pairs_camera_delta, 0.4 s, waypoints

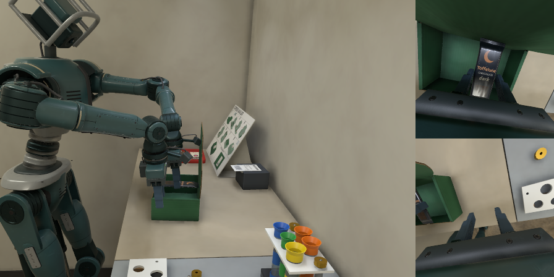R -133 167 995, 3 91 41, 5 40 -91, 45. L -105 149 1222, 8 97 25, 5 24 -97, 48. Base. Camera 1403, 5 -97 -24

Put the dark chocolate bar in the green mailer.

R: position x=+0 y=+0 z=+0 | L: position x=-2 y=+68 z=+18 rotation rx=-0.1 ry=+0.0 rz=+0.0 grip=-3 | base forward=+0 left=+0 turn_left=+0.0
